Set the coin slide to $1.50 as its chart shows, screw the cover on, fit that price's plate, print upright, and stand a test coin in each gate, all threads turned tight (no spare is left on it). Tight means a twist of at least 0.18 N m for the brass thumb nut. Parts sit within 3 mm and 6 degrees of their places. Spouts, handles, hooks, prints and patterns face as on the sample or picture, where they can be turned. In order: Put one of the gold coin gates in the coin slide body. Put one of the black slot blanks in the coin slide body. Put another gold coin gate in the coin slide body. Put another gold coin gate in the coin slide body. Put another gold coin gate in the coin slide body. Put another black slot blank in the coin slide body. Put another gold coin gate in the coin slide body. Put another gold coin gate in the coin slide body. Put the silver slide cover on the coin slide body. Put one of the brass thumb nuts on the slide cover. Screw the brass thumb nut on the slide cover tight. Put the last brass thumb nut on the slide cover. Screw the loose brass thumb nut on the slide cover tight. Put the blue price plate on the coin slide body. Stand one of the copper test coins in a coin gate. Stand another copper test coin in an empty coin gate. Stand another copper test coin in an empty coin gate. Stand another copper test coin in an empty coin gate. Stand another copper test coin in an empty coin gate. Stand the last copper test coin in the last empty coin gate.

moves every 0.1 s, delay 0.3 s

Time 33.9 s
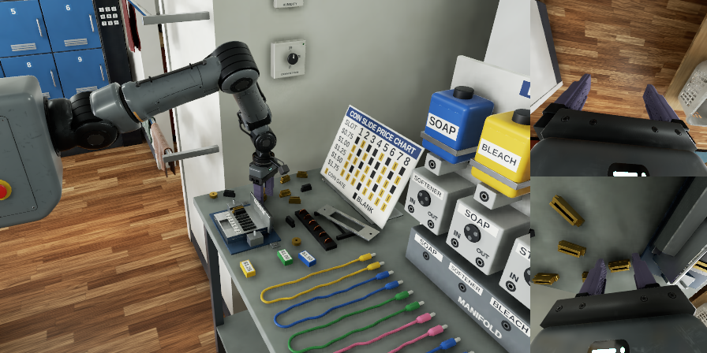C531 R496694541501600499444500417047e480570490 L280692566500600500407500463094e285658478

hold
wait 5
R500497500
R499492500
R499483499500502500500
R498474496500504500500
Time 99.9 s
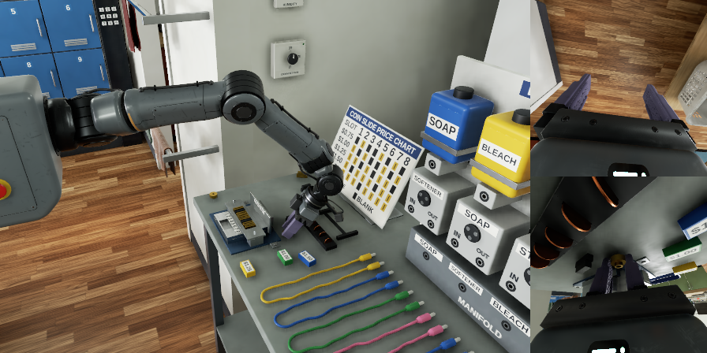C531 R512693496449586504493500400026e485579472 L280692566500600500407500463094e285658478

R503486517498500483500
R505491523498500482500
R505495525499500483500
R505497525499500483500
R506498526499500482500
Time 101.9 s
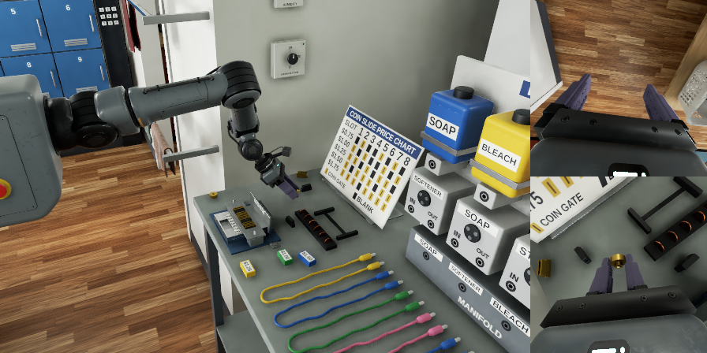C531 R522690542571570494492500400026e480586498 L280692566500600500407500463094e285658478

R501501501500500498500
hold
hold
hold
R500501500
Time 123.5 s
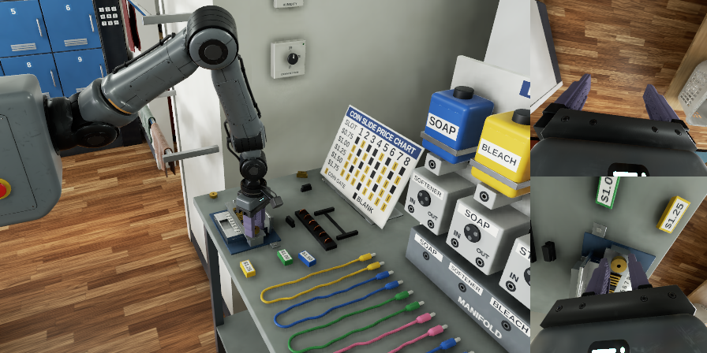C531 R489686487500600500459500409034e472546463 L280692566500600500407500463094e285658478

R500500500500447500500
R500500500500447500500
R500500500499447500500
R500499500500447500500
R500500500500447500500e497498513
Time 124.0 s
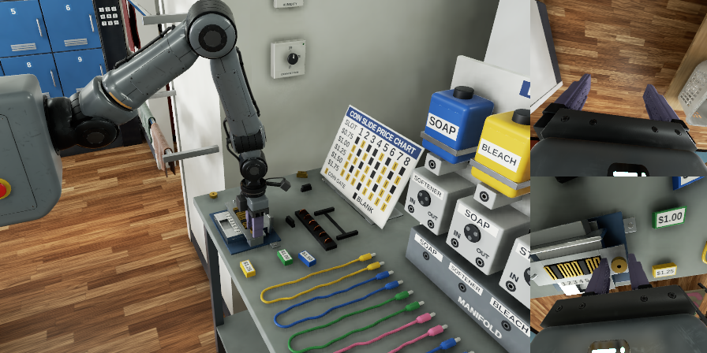C531 R489686487500600500557500418034e470544472 L280692566500600500407500463094e285658478

R500500499500447499500
R500500500500448500500
R500500500500453500500
R500500500500461500466
R500500500500472500500
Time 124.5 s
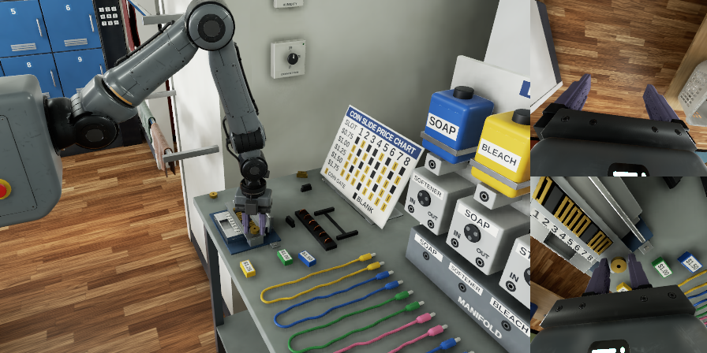C531 R489686487501600500600499506034e469543481 L280692566500600500407500463094e285658478

R500500500500483500500
R500500500500492500500
hold
hold
hold
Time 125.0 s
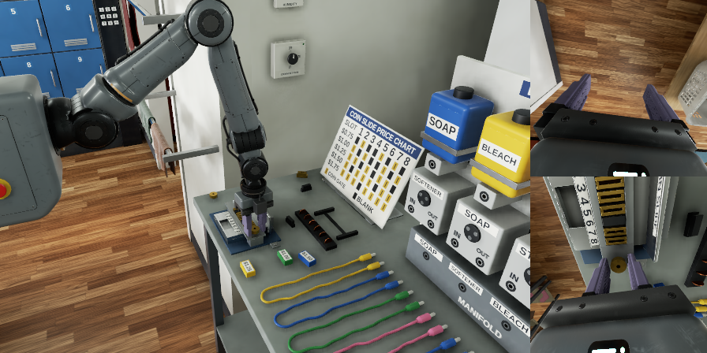C531 R489686487501600500586499550025e468543485 L280692566500600500407500463094e285658478

hold
R500500500500511500500
R500500500500525500500
R500500500500537500500e503500486
R500500500500546500500
R500500500500550500500
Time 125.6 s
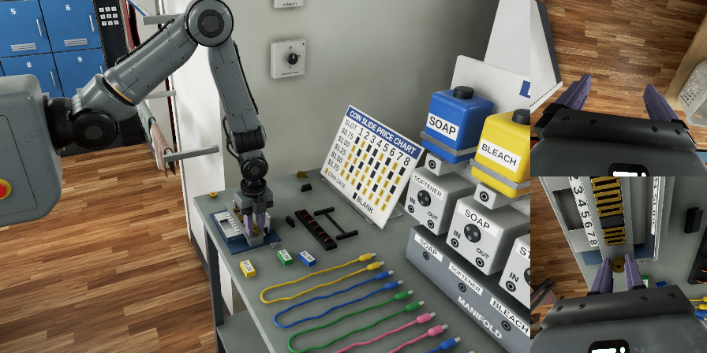C531 R489686487501600500594499534024e468543484 L280692566500600500407500463094e285658478

R500500500500550501500
R500500500501550501500
R499500500501551500500
R499500500500551501500e503503481
R499500500501550501500
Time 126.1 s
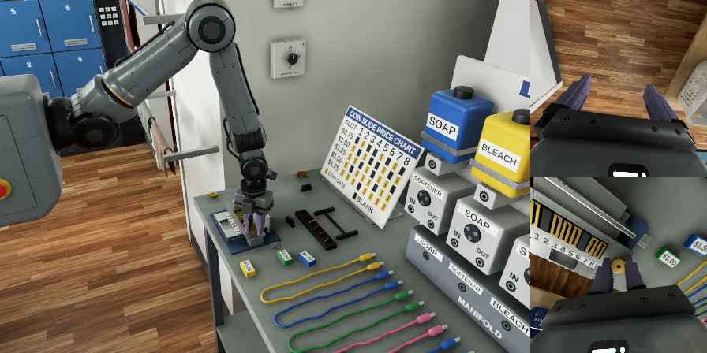C531 R489686487500600500578500437024e470543476 L280692566500600500407500463094e285658478

R499500500501550500500
R499500500501551501500
R499500501501551501500
R499500501501550501500
R499500501501550500500
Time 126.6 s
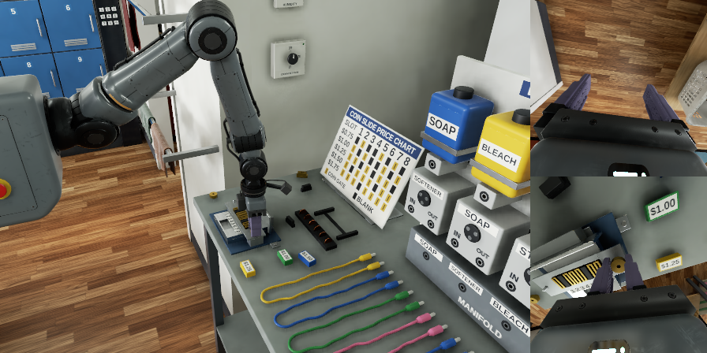C531 R489686487500600500501500400024e471545466 L280692566500600500407500463094e285658478

R499500501501550500500e502506481
R499500501501551501500
R499500501501551500500
R499500501501550500500
R500500501501550500500
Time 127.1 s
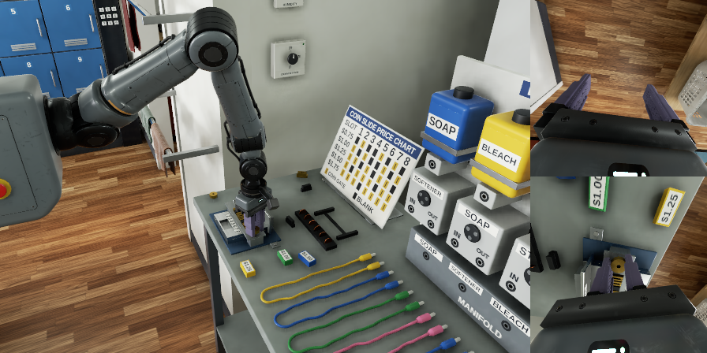C531 R489686487500600500418500443024e472548458 L280692566500600500407500463094e285658478

R500500501501551500500
R500500501501550500500e501510481
R500500501501545500500
R500500501501539500510
R500500501501528500500
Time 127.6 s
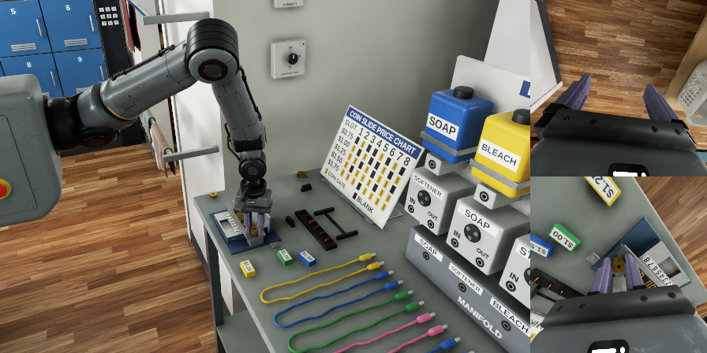C531 R489686487501600500406501535024e473553450 L280692566500600500407500463094e285658478

R500500501501516500500
R500500501501497500500
R500500500501479500500
R500500500500462499500
R500500500500451499500
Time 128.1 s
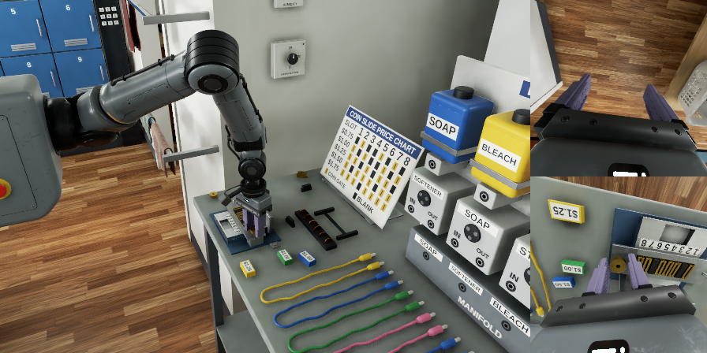C531 R489686487501600501427500568034e473555446 L280692566500600500407500463094e285658478

R500500500500448500500
R500500500500447500500
R500500500500447500500e499493513
R500500500500447500500
R500500500500447499500
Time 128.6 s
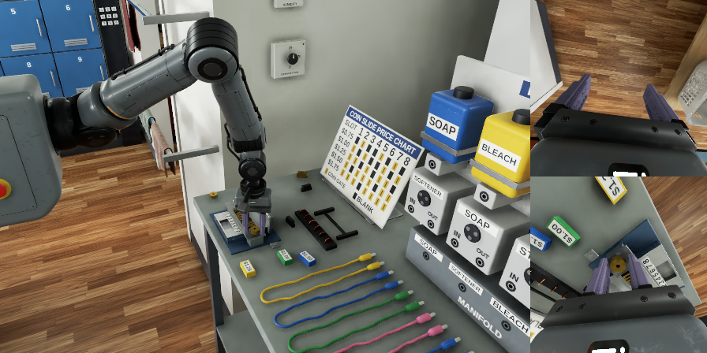C531 R489686487500600501401501487034e473550454 L280692566500600500407500463094e285658478

R500500500500446499500
R500500500500447499500
R500500500500447500500
R500500500499447500500e498496515
R500500500500447499500
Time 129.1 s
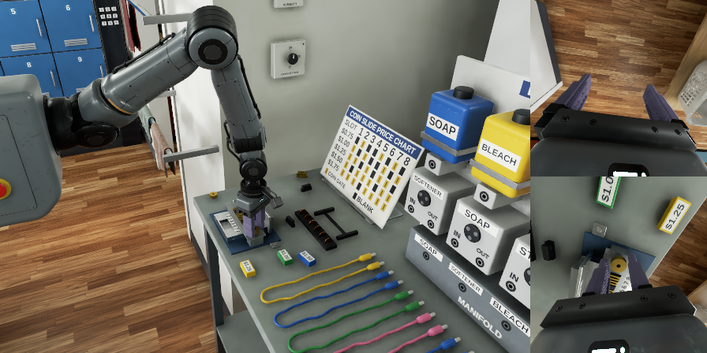C531 R489686487500600501460501408034e472546463 L280692566500600500407500463094e285658478

R500500500500447500500
R500500499500447500500
R500500500500447499500
R500500500500447499500
R500500500500447500500e498498514
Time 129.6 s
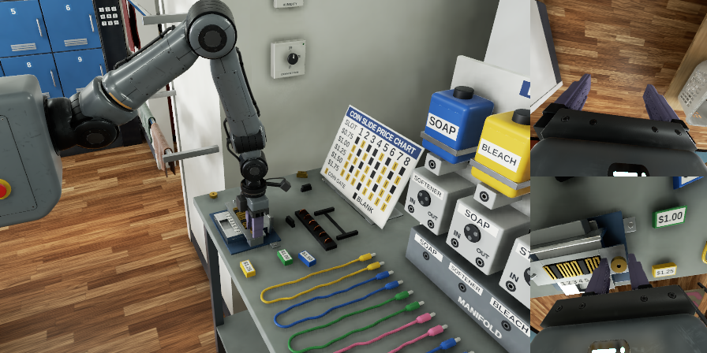C531 R489686487500600500558500418034e470544472 L280692566500600500407500463094e285658478

R500500500500447500500
R500500500499447500500
R500500500499448500500
R500500500500453500500
R500500500500460500466e498500508
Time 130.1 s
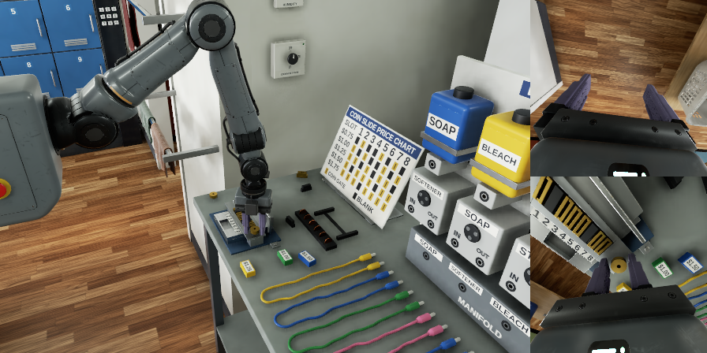C531 R489686487500600500600500507034e469543482 L280692566500600500407500463094e285658478

R500500500500472500500
R500500500500483500500
R500500500500492500500
hold
hold
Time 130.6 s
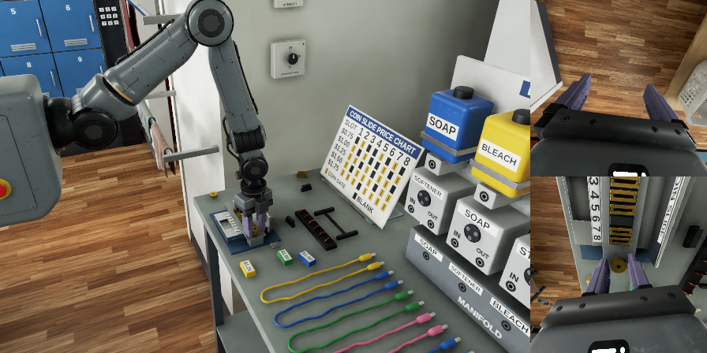C531 R489686487501600500575500566026e468543486 L280692566500600500407500463094e285658478

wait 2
R500500500501511500500
R500500500501525500500
R500500500500538500500
R500500500500548499500
R500500500500552499500
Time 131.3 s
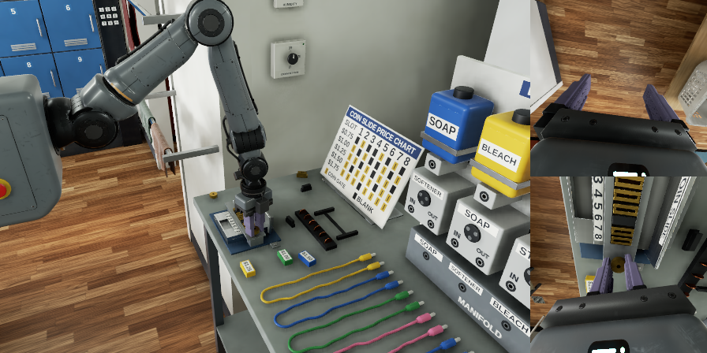C531 R489686487500600500585500553024e468543485 L280692566500600500407500463094e285658478

R500500500501553499500e503501482
R500500500501554499500
R500500500500553500500
R500500500500553500500
R500500500500553499500
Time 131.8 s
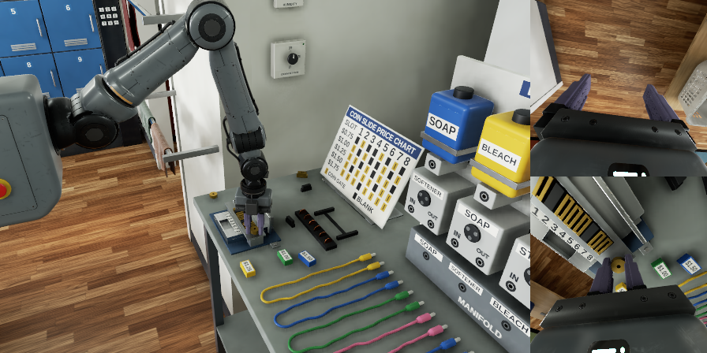C531 R489686487501600500595499469024e469543477 L280692566500600500407500463094e285658478

R499500500500553499500e503503481
R499500500500553499500
R499500500500553500500
R499500500500553500500
R499500500500553500500
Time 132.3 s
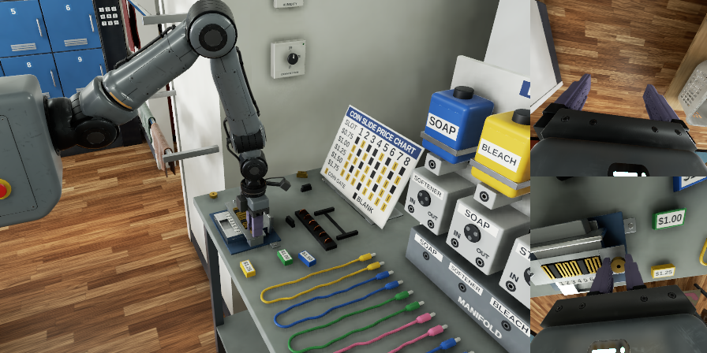C531 R489686487501600499522499403024e471545468 L280692566500600500407500463094e285658478

R499500500501553500500
R499500501501553500500
R499500501500553500500e503509481
R499500501500553500500
R499500501501553500500
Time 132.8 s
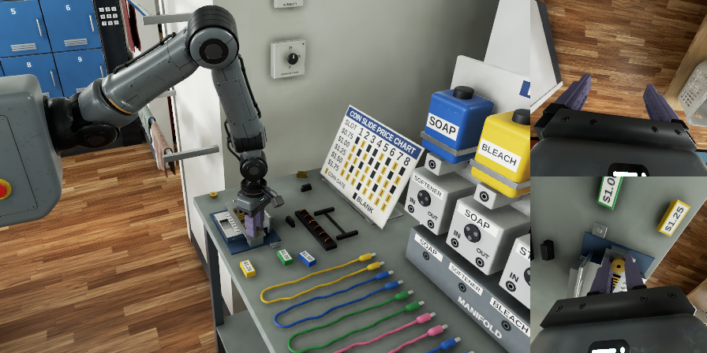C531 R489686487500600499428500430024e472548459 L280692566500600500407500463094e285658478

R500500501501553500500
R500500501500552500500
R500500501500547499500
R500500501500540499510
R500500501500528499500
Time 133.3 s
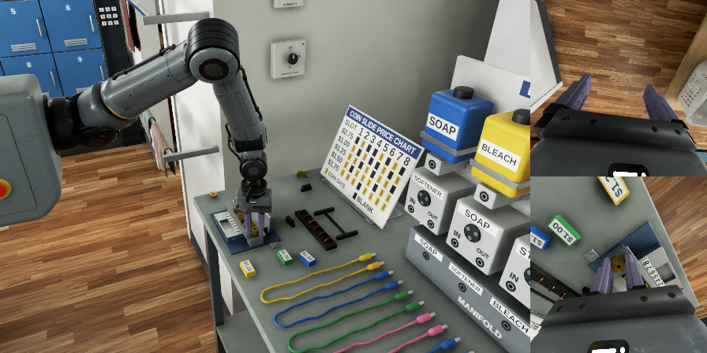C531 R489686487500600500403500524024e473553450 L280692566500600500407500463094e285658478

R500500501500515500500
R500500501500497500500
R500500501500479499500
R500500500500462500500e499494507
R500500499500451500500
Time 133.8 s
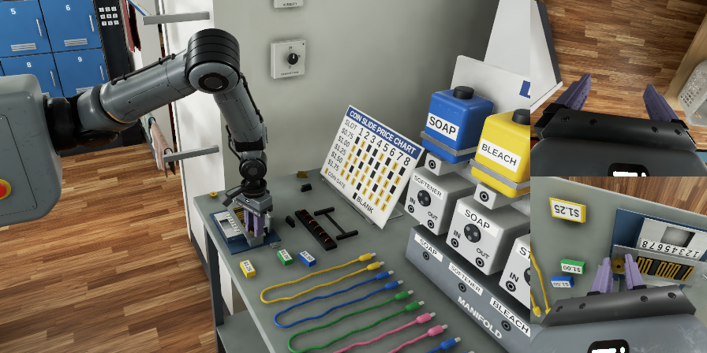C531 R489686487499600500428500570033e474555447 L280692566500600500407500463094e285658478

R501500499500448500500
R500500500500447500500
R500499500500447500500
R500500500500447500500
R500500500500447500500
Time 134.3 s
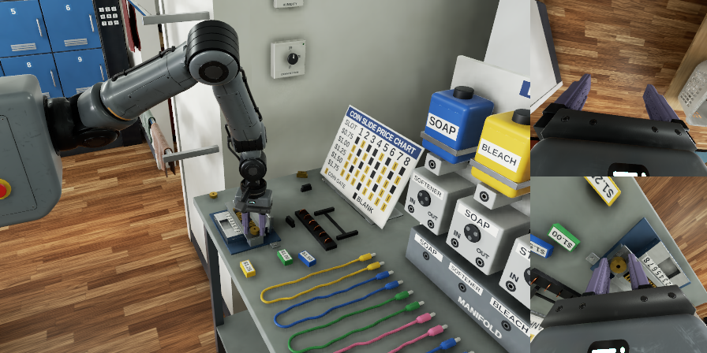C531 R489686487500600500400500496034e473550454 L280692566500600500407500463094e285658478

R500500500500447500500
R500500500500447500500e498495514
R500500500500447500500
R500500500500447500500
R500500500500447500500
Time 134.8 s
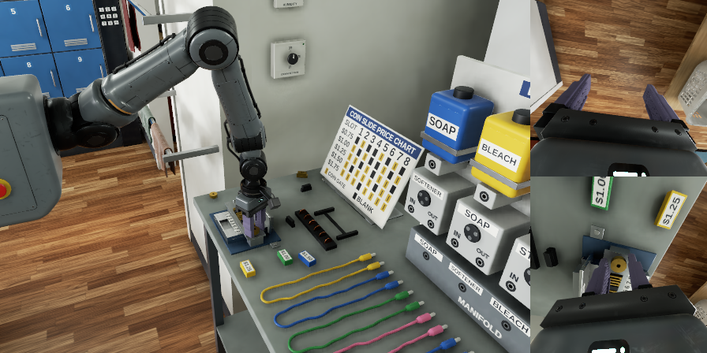C531 R489686487500600500452500413034e472546464 L280692566500600500407500463094e285658478

R500500500500447500500
R500500500500447500500e498497514
R500500500500446500500
R500500500500447500500
R500500500500447500500
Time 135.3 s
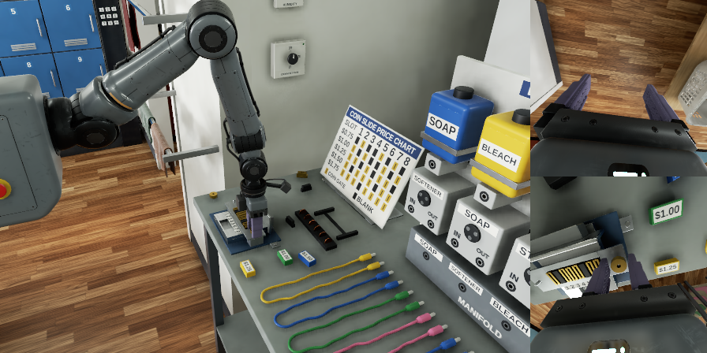C531 R489686487500600500550499413034e470544473 L280692566500600500407500463094e285658478

R500500500500447500500e497499514
R500500500500447500500
R500500500500448500500
R500500500500453500500
R500500500500460500466
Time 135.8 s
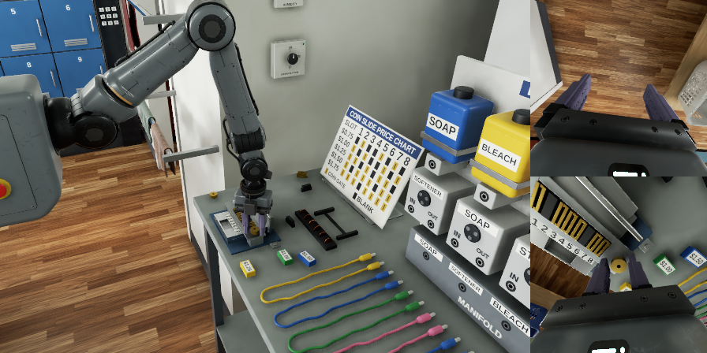C531 R489686487501600500600499497034e469543481 L280692566500600500407500463094e285658478

R500500500500472500500
R500500500500483500500e500500501
R500500500500492500500
hold
hold
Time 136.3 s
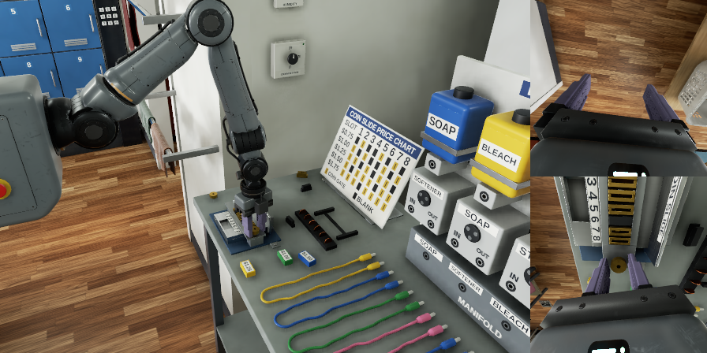C531 R489686487501600500576499565028e468543487 L280692566500600500407500463094e285658478

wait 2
R500500500500511500500
R500500500500525500500
R500500500500538500500
R500500500500548500500
R500500500500552500500
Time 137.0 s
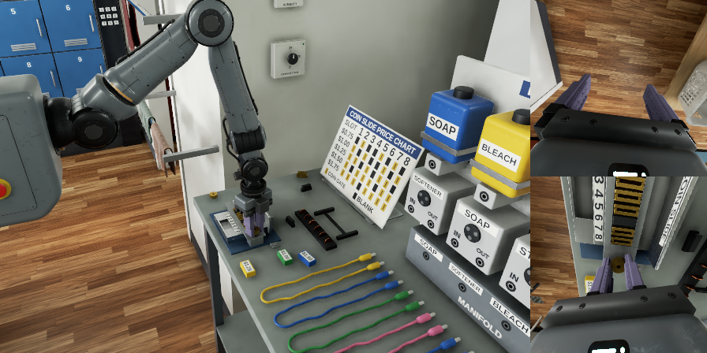C531 R489686487501600500581499559024e468543485 L280692566500600500407500463094e285658478

R500500500500553500500
R500500500501554501500e504501480
R499500500501554501500
R499500500500553501500
R499500500500553501500
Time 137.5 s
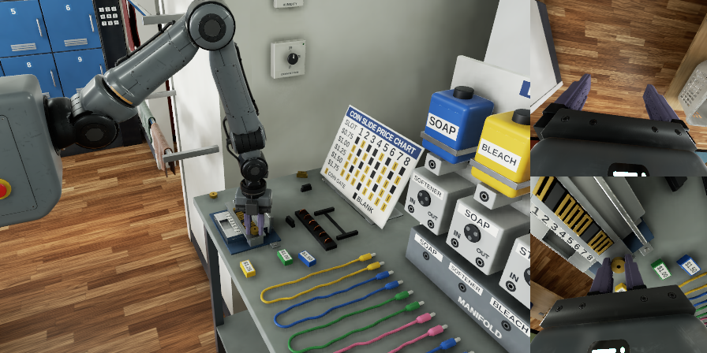C531 R489686487501600500595499469024e470544477 L280692566500600500407500463094e285658478

R499500500501553501500
R499500500501553501500e502504479
R499500500501553501500
R499500501501553501500
R499500501501553500500
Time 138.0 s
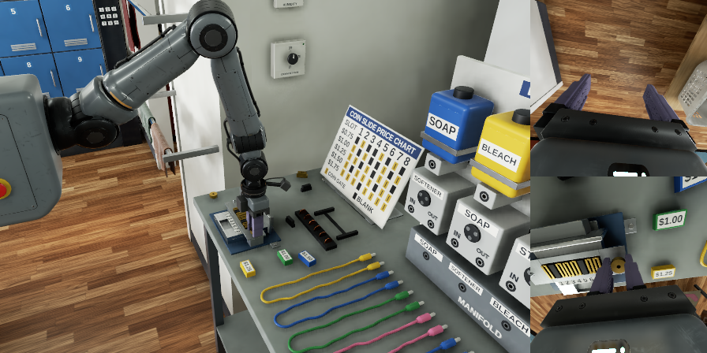C531 R490686487500600500523500403024e471545468 L280692566500600500407500463094e285658478

R499500501501553500500
R499500501501554500500
R499500501501553500500e502508479
R499500501502553500500
R499500502502553500500
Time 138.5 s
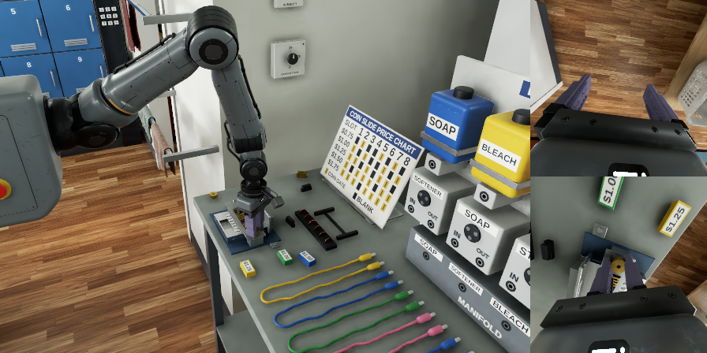C531 R489687487500600500429500430024e472548459 L280692566500600500407500463094e285658478

R500500502501553500500
R500500502501552500500
R500500502501547500500
R500500501501540500510
R500500501501529500500
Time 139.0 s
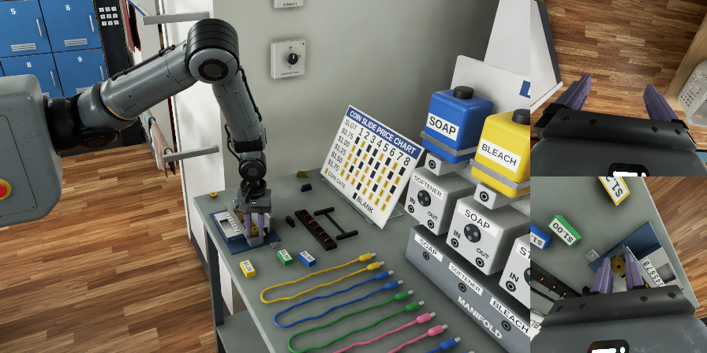C531 R489687487501600500403501524024e473553450 L280692565500600500407500463094e285658478

R500500501501516500500
R500500501501496500500
R500500501501478500500
R500500501500463500500e500495507
R500500500500452500500
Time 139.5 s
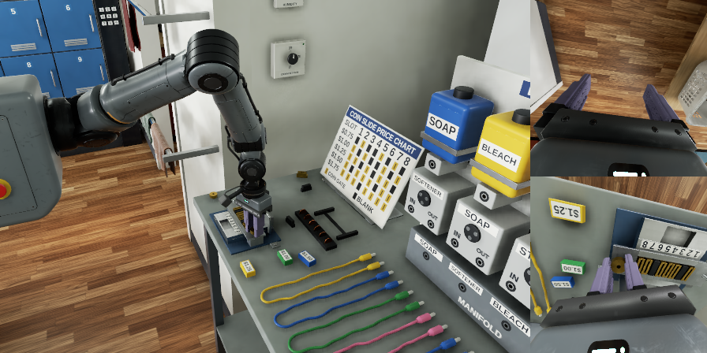C531 R489687487501600500429500570030e473555447 L280692566500600500407500463094e285658478

R501500500500448500500
R501500500500447499500
R500499500500447499500
R499500500500447500500
R500500500500447500500
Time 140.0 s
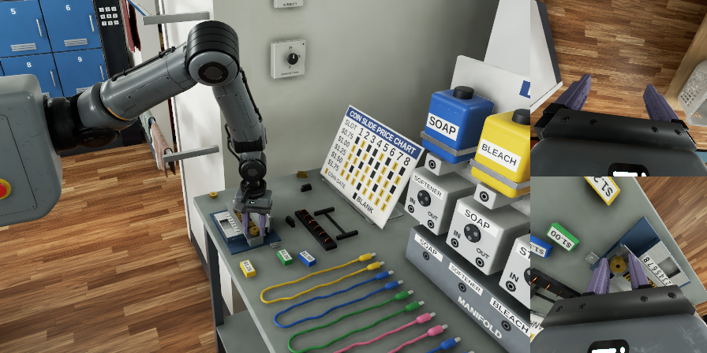C531 R489687487500600501400500496034e473551454 L280692566500600500407500463094e285658478

R500500500500446499500e498494514
R500500500500446500500
R500500500500447500500
R500500500500447499500
R500500500500447499500
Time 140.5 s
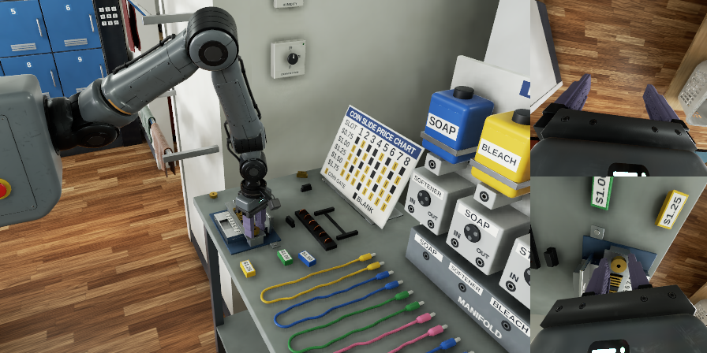C531 R489687487500600501452501412034e472547463 L280692566500600500407500463094e285658478

R500500500500447500500
R500500500500447500500e498497514
R500500500500447499500
R500500500500447499500
R500500500499447500500
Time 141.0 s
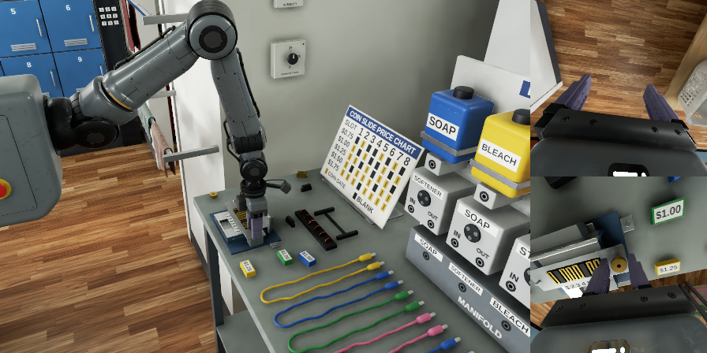C531 R489687487500600500558500419034e471544472 L280692566500600500407500463094e285658478

R500500500499447500500
R500500500500447500500e497499513
R500500500500447500500
R500500500500453500500
R500500500500461500466
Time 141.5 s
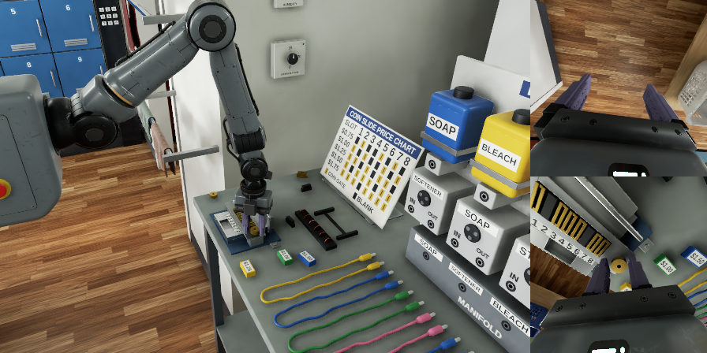C531 R489687487501600500600499497034e469543482 L280692566500600500407500463094e285658478

R500500500500472500500
R500500500500482500500
R500500500500491500500
hold
hold
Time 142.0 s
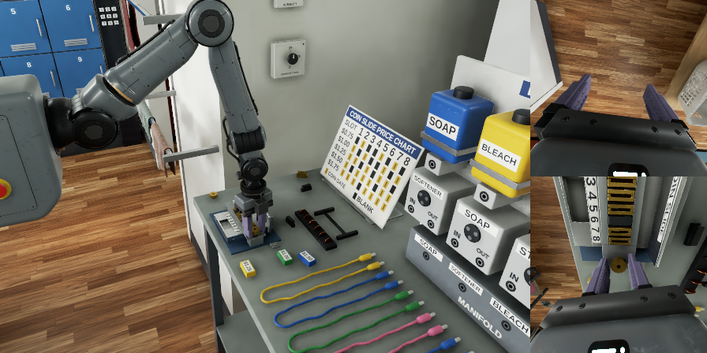C531 R489687487501600500574499567025e468544487 L280692566500600500407500463094e285658478

hold
hold
R500500500500512500500
R500500500500526500500
R500500500500538500500e503499486
R500500500500548500500
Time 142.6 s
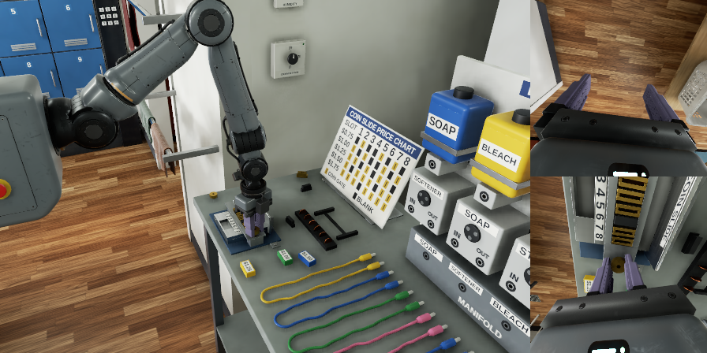C531 R489687487501600500578499563024e468544487 L280692566500600500407500463094e285658478

R500500500500552500500
R500500500501553500500
R500500500501554500500
R500500500500553500500
R500500500500553500500e503502481
